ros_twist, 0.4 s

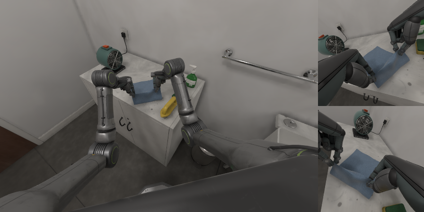R 700 -108 86, -5 18 -98, 99 15 -2, 0, tips 17 47 148, 20 60 149, 7 53 75, -12 51 67, -26 49 61. L 687 36 86, -4 -25 -97, -97 23 -2, 0, tips 18 -43 149, 20 -59 149, 8 -54 75, -12 -51 66, -26 -50 60. Camera 133 -16 611, 63 -12 -77, -20 -98 0

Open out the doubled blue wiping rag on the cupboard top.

right_twist: {linear: {x: 0.111, y: 0.014, z: -0.084}, angular: {x: -0.09, y: 0.31, z: 0.23}}
right_gripper: {position: 0.000}
right_thumb: {thumb_x: 0.000, thumb_y: 0.000, thumb_z: 0.000}
right_index: {index_x: 0.000, index_y: 0.000, index_z: 0.000}
right_middle: {middle_x: 0.000, middle_y: 0.000, middle_z: 0.000}
right_ring: {ring_x: 0.000, ring_y: 0.000, ring_z: 0.000}
right_little: {little_x: 0.000, little_y: 0.000, little_z: 0.000}
left_twist: {linear: {x: 0.083, y: 0.008, z: -0.083}, angular: {x: 0.08, y: 0.18, z: 0.36}}
left_gripper: {position: 0.000}
left_thumb: {thumb_x: 0.000, thumb_y: 0.000, thumb_z: 0.000}
left_index: {index_x: 0.000, index_y: 0.000, index_z: 0.000}
left_middle: {middle_x: 0.000, middle_y: 0.000, middle_z: 0.000}
left_ring: {ring_x: 0.000, ring_y: 0.000, ring_z: 0.000}
left_little: {little_x: 0.000, little_y: 0.000, little_z: 0.000}
